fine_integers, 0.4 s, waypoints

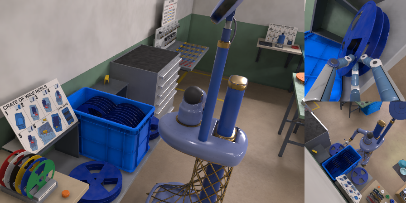R 338 -361 56, 97 0 -24, -24 1 -97, 6, tips 0 -10 147, 8 5 148, -11 6 147. Base. Camera -183 1425 1293, 29 -83 -47, -92 -37 10
33822,-36076,5572,-13790,13885,-10760,552,0,-1040,14746,810,521,14770,-1071,592,14697,0,0,0

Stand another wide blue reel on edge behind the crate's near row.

33798,-36095,6057,-13792,13892,-10759,0,0,-299,14257,-463,-264,14021,308,-179,14046,-4,32,8
